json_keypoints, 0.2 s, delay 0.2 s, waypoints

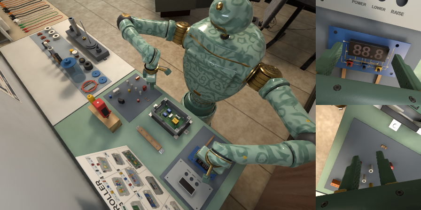R 395 -180 972, 1 1 -100, 75 66 1, 28. L 514 284 905, 0 0 -100, 0 -100 0, 86. Base. Camera 739 198 1616, -36 -35 -86, -70 72 0
{"right": {"points": [393.8, -180.7, 1092.2, 376.9, -195.9, 972.0, 412.6, -164.2, 972.4]}, "left": {"points": [513.6, 283.5, 1025.0, 513.7, 231.1, 904.7, 513.9, 337.0, 905.2]}, "base": [0.0, 0.0, 0.000]}

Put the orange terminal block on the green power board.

{"right": {"points": [379.4, -293.1, 1082.2, 372.4, -315.9, 962.2, 386.1, -270.1, 962.2]}, "left": {"points": [514.0, 283.6, 1025.4, 514.0, 230.7, 905.4, 513.9, 336.6, 905.4]}, "base": [0.2, 0.2, -0.001]}
